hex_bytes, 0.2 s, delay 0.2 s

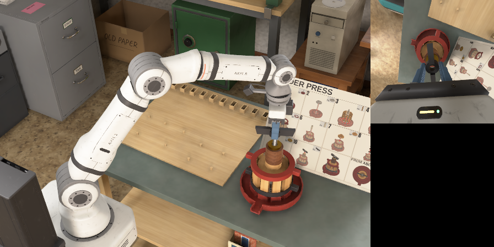R 223 1042 1166, 0 100 0, 16 0 99, 34. Base. Camera 1303, -3 65 76, 100 5 0

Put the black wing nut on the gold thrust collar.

8047FC805802807805FFF800800800
